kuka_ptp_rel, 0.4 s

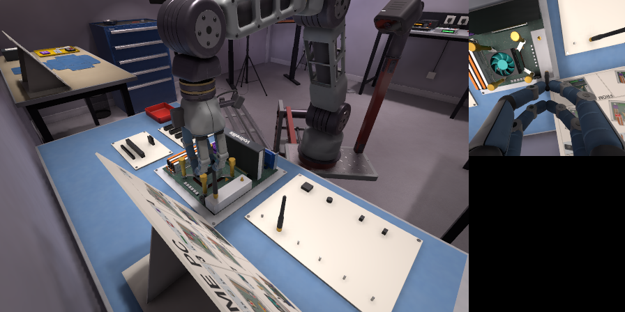R joints 38 25 75 1 80 -78, 785 -366 142, 1 1 -100, 78 63 1, 2, tips 18 -8 146, 18 10 147, -18 4 146, -18 -7 146. Torso joints 191. Base. Camera 1157 -263 439, -81 -9 -59, -11 99 -1

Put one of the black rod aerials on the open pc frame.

PTP_REL {A1 1.01, A2 -1.24, A3 1.98, A4 0.02, A5 -0.55, A6 45.37}
GRIP(0.0)
